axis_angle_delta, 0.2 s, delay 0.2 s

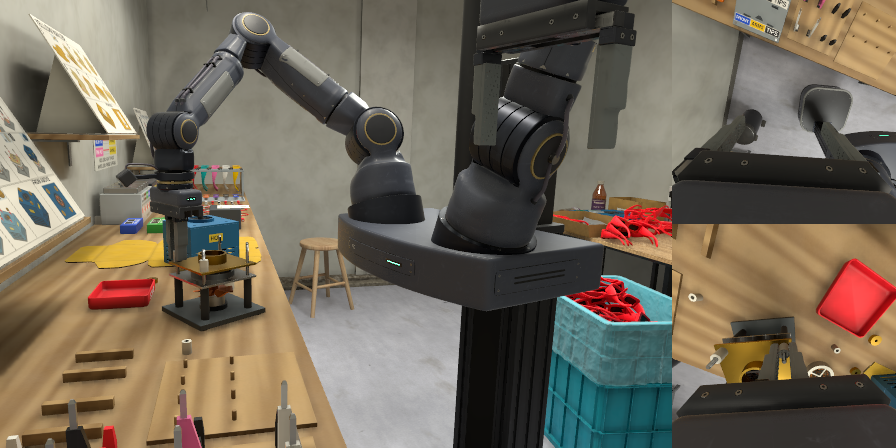R 484 -201 117, 0 0 -100, 31 -95 0, 14. L 299 439 343, 0 0 -100, 0 -100 0, 110. Base. Camera 654 744 337, -46 -87 -17, -88 47 2

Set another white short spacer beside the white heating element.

right position: -0.4 -0.3 4.3; gripper: 0.0
left position: 0.0 0.0 0.0; rotation: 0.26 -0.96 -0.04 0.1
base: 0.0 0.0 0.0
